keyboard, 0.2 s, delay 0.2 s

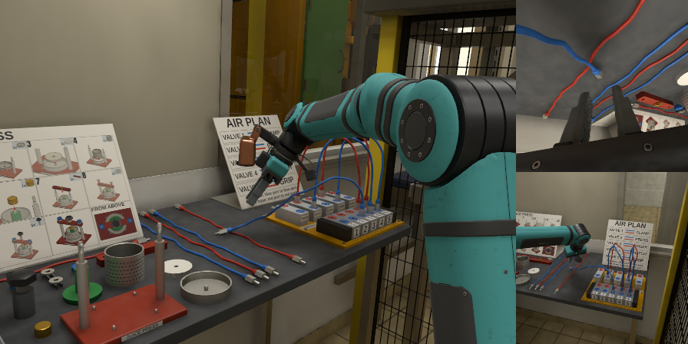R -3 298 1005, -54 84 1, 1 1 -100, 25. Base. Camera 402, 1 22 97, 100 -4 0

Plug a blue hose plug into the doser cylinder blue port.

> a7 f14 w3 q1
